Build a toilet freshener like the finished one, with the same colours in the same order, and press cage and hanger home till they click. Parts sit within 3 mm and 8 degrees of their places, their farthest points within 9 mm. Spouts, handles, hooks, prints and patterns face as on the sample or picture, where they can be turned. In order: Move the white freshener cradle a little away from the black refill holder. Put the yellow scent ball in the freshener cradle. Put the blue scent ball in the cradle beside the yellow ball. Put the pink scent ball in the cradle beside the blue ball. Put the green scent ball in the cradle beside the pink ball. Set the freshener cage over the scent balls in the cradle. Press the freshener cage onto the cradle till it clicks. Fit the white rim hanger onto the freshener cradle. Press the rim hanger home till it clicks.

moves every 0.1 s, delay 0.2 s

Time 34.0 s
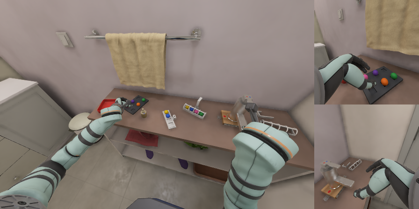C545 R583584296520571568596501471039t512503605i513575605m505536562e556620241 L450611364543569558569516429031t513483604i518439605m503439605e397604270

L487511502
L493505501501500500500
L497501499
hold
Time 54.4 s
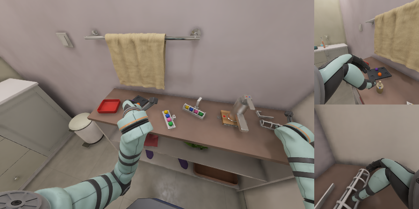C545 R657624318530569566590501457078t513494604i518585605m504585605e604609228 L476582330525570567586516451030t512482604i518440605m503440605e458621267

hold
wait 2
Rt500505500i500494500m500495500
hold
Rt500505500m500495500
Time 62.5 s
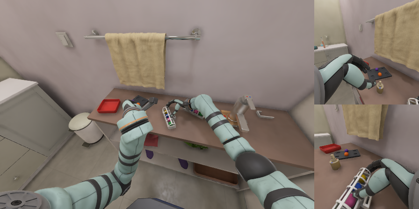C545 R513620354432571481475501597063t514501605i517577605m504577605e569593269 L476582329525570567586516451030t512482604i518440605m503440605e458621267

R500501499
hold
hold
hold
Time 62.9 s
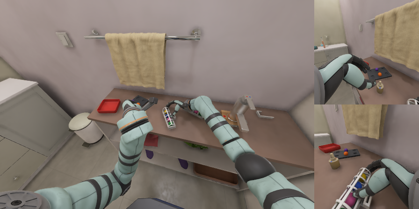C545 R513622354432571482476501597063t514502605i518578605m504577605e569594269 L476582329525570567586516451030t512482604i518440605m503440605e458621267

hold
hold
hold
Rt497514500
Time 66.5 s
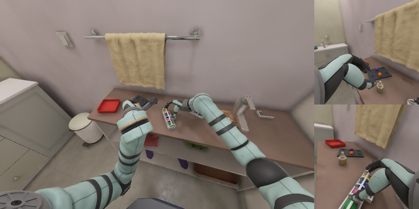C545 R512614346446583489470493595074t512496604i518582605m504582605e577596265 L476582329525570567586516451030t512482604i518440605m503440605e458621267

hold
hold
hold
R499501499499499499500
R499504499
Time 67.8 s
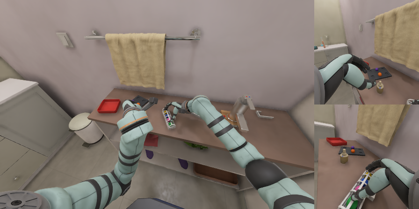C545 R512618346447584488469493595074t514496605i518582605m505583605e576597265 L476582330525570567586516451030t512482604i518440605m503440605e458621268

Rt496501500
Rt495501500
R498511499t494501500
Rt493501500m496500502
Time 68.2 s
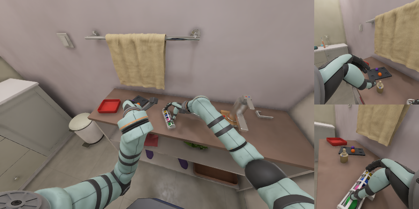C545 R512618347447584488468493595074t516496605i518582605m506583604e576597266 L476582330525570567586516451030t512482604i518440605m503440605e458621268

R498507499t492501500m495500502
R498503499
R499499499t491501499m495500501
R499495499m495501501
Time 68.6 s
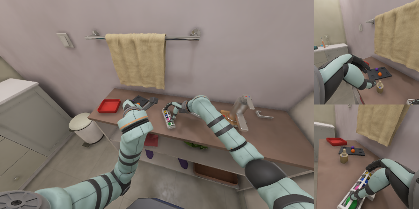C545 R512618346447584488469493595074t515496605i518582605m505582605e576597266 L476582330525570567586516451030t512482604i518440605m503440605e458621268

R500491499
R500488498t501500500
R500490498t504499500m502500499
Rt505499500m503499499
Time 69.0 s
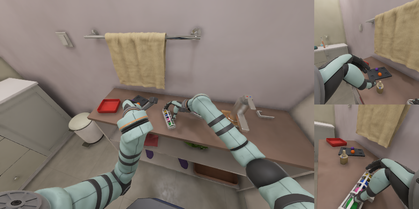C545 R512615345447584488469494595073t507497604i518582605m500583606e577596265 L476582329525570567586516451030t512482604i518440605m503440605e459621267

hold
Rm502500500
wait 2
R499502498500501500500
R499506498500502501500
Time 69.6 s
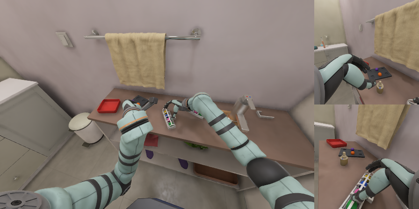C545 R512614345447584488469494595074t512496604i518582605m503583605e577596266 L476582329525570567586516451030t512482604i518440605m503440605e459621267

R500506499
R500506499
R500505499
R500504499
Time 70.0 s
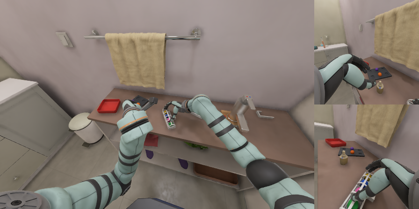C545 R512616345446584489471494595074t512496604i518582605m504583605e577597265 L476582329525570567586516451030t512482604i518440605m503440605e459621267

R500505499t500501501
R499508499m499500500
R499510499m498500500
R499512499t497501500
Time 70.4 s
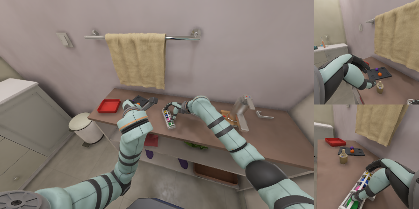C545 R512618346446583489471493595074t514496604i518582605m505583605e576598265 L476582329525570567586516451030t512482604i518440605m503440605e458621268

hold
Rt494501500
Rt492502500m496500502
Rt491502500
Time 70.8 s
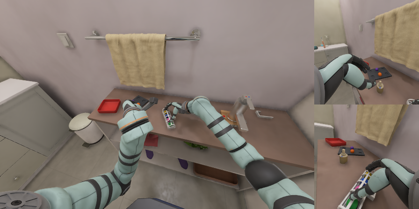C545 R512618347446583489470493595075t518495605i518582605m506583604e576598266 L477582330525570567586516451030t512482604i518440605m503440605e458621269

Rt490503500
Rt489503500m495500502
Rt488503500
Rt487503499
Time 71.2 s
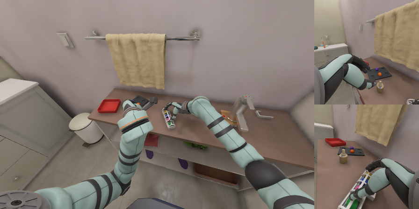C545 R512618347445583490471492595075t518495605i518582605m506583605e576598266 L477582330525570567586516451030t512482604i518440605m503440605e458621269

R499511499t487503499m494500501
R499512499t486504499
R499513499t486504499m494499501
R500515499t485504499m494499501
R500515500t485505499
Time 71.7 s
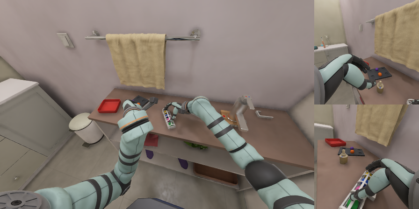C545 R512618347445583490471492595075t516495604i518582605m504583605e576598266 L477582330525570567586516451030t512482604i518440605m503440605e458621269

R500516500
R500500501500500499500t484506499m494499502
hold
Rt487505499
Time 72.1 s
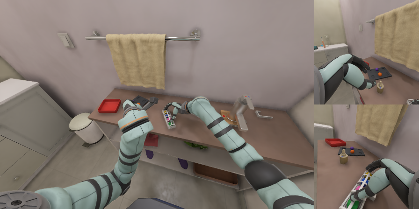C545 R512618347445583490471492595075t515495604i518582605m504583605e576598266 L477582330525570567586516451030t512482604i518440605m503440605e458621269

Rt491505500m497499500
hold
Rt494505500
R501505499500500500500t495504500m499499499
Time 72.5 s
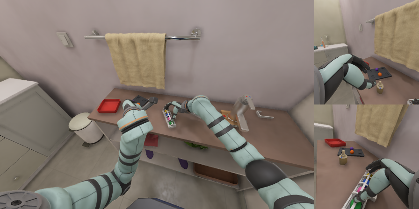C545 R511617346446583490471493595073t507496604i518582605m499583606e576598265 L476582330525570567586516451030t512482604i518440605m503440605e459621268

Rt499503500m502502499
Rt504505502i500497501m504501500
R500504499t504509501i500494501m504499500
Rt503507501i500496501
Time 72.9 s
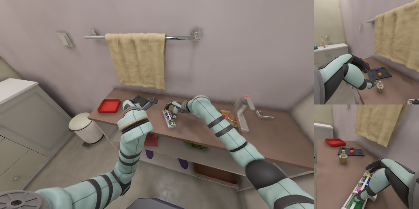C545 R512617346446583489471493595073t508497604i518582605m500584605e576597265 L476582330525570567586516451030t512482604i518440605m503440605e459621268

Rt502510501i500496501m501497500
Rt500508501m500498500
Rt499504500i500500499m500499500
Rt499501500i500503499
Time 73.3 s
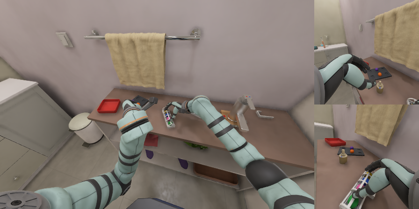C545 R512617346446583489471493595066t514500605i518577607m504583605e576597265 L476582329525570567586516451030t512482604i518440605m503440605e458621268

Rt499499500m500501500
R499500498500500499500t499498500i500504500
R500496497m500501500
R502488498500500499500t499497499
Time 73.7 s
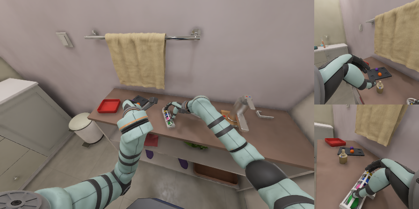C545 R512617346446583489471493595067t514501605i518579606m504583605e576598265 L476582329525570567586516451030t512482604i518440605m503440605e458621268

R507477499500500499500t499496499i500502499m500499500
R514470499500501498500
R516476499
R509489499
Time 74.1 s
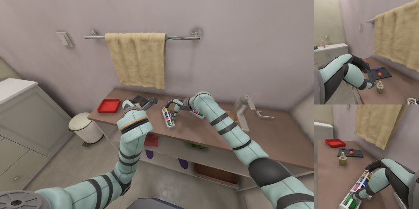C545 R514611345448584489471494595072t513497605i518582606m504583605e578595265 L476582329525570567586516451030t512482604i518440605m503440605e459621267

hold
hold
R499498499
Rt500499500i499502500m500490500
Rt500496500i497504500m500469488
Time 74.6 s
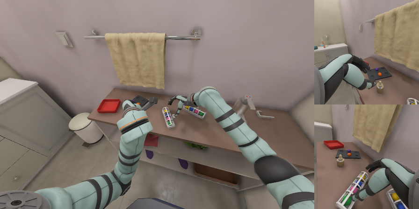C545 R517607345448585489471495596074t513496605i518583605m504583605e582593266 L476582329525570567586516451030t512482604i518440605m503440605e459621267

Rt500495499i496503500m501458469
Rt500495499i496504499m501468462
R500499499m501485473
hold
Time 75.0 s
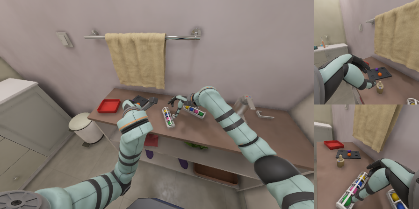C545 R517606345448585489471495596064t513492604i515587605m504551593e582592266 L476582329525570567586516451030t512482604i518440605m503440605e458621267

Rm501499494
hold
hold
Rm500500499
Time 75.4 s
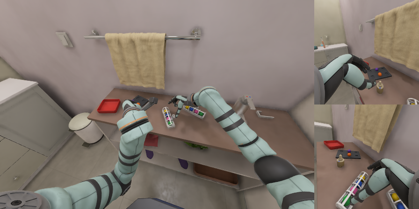C545 R517607345448585489471495596060t513490603i513588604m505537564e582593266 L476582329525570567586516451030t512482604i518440605m503440605e458621267

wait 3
R505495498t500507501i500497501
R512491498501501499500t500513501i500491501
R520486498501502497500t500515501i500488501
R526481497500502497500t500512500i500490500
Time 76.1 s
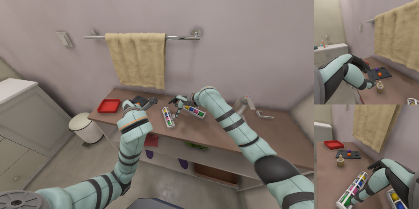C545 R518606345448585489471495596058t513491604i513587604m505537563e582592266 L476582329525570567586516451030t512482604i518440605m503440605e459621267

R534476496501502496500t500505500i500494499
R540473496501503495500t500503500i500504499
R542471496501503495500t500507500i500498500m500500499
R543471496501503495500t500501500i500499500m499500500
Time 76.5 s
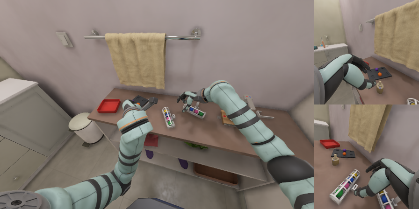C545 R530599345452587492474494596036t513506605i513574606m505537562e590588265 L476582329525570567586516451030t512482604i518440605m503440605e458621267

R545472496501504494500i500496500m499500500
R545474497501504493500t500499500i500501500m500500501
R546478497500504493500t500505500i500497500m501500499
R548481497500504493500t500499500i500499500m501500500e516485493
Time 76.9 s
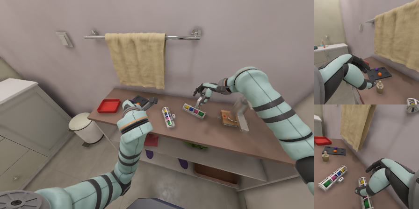C545 R552585343460592497480495598033t513509605i513573606m505537562e604578261 L476582329525570567586516451030t512482604i518440605m503440605e458621267

R549483497501505492500t500502500i500498500
R549485497501505491500t500497500
R549488498500505490500
R549491498500506490500
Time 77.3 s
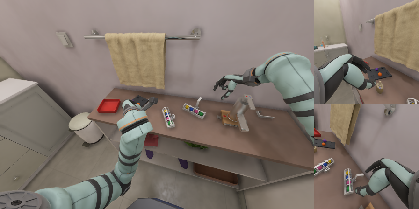C545 R571579342469595500485495599031t513510605i513572606m506537562e610573258 L476582329525570567586516451030t512482604i518440605m503440605e458621267

R550495498500506490500
R550498499500506489500
R549503500500507489500
R548508500500507489500
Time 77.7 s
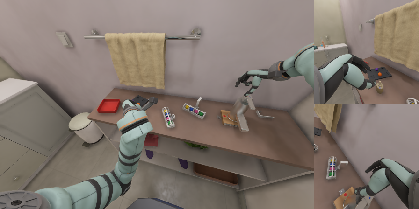C545 R594576342483599502493497600033t513508605i513571606m506537562e616567254 L476582329525570567586516451030t512482604i518440605m503440605e458621267

R547513500499507488500
R545518501499507487500
R541525502499508487500
R537531502499508488500
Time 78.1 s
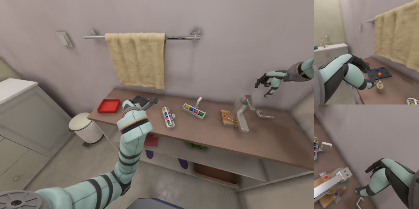C545 R617579342500600502503498600033t513508605i513571606m506537562e618565251 L476582329525570567586516451030t512482604i518440605m503440605e458621267

R530538503498507489500
R523543504498506489500
R515543504499505490500
R510540503499504492500
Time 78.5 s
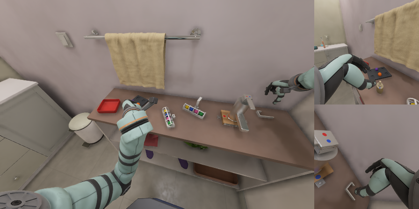C545 R634593343517599498514500599033t513508605i513571606m506537562e618568250 L476582329525570567586516451030t512482604i518440605m503440605e458621267

R506534502499503494500
R504527502499503495500
R502520502499502496500
R501513501500501497500
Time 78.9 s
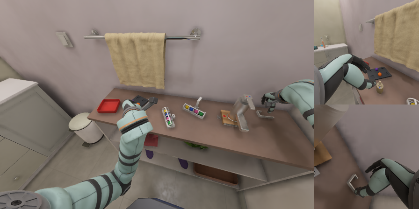C545 R641613345529596494521500598033t513508605i513571606m506537562e614575252 L476582329525570567586516451030t512482604i518440605m503440605e458621267

R500506500
R499500499
hold
hold
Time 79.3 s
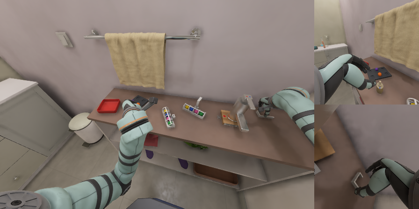C545 R643618346532594493522500597033t513508605i513571606m506537562e613577253 L476582329525570567586516451030t512482604i518440605m503440605e458621267

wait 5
R498498499500501500500
R497498499
hold
hold
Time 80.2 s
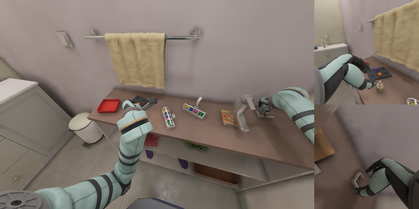C545 R642618346532595493523500597033t513508605i513571606m506537562e612577253 L476582329525570567586516451030t512482604i518440605m503440605e458621267

R499497499
R500498500
R503503502
R505508504500499500500
R505512504
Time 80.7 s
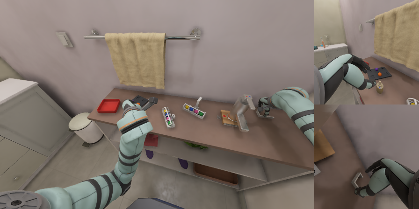C545 R643619346532595493523500597033t513508605i513571606m506537562e612577253 L476582329525570567586516451030t512482604i518440605m503440605e458621267

R505514502
R502510501
R500505500
hold
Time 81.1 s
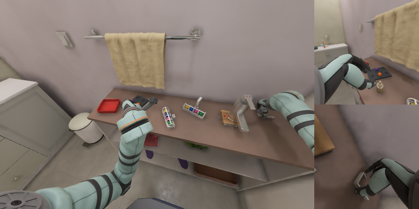C545 R645625348531595493522500597033t513508605i513571606m506537562e609577257 L476582329525570567586516451030t512482604i518440605m503440605e458621267

R498499498
hold
hold
hold
